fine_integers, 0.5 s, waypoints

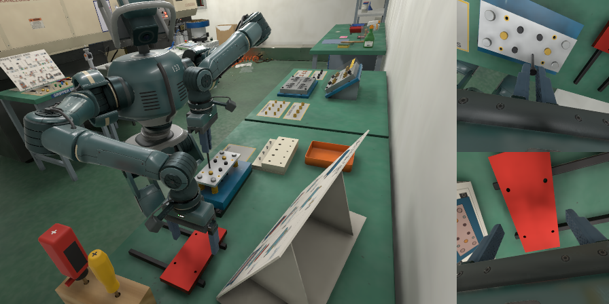R 564 -216 65, -1 0 -100, -92 -38 0, 100. L 380 -26 171, 0 -1 -100, 49 -87 1, 11. Base. Camera 963 -400 565, -67 53 -52, 65 75 -9
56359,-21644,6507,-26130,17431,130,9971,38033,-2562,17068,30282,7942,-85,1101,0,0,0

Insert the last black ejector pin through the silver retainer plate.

56368,-21618,6515,-26132,17431,132,9971,37974,-2585,11994,30287,7938,-77,810,-28,11,3
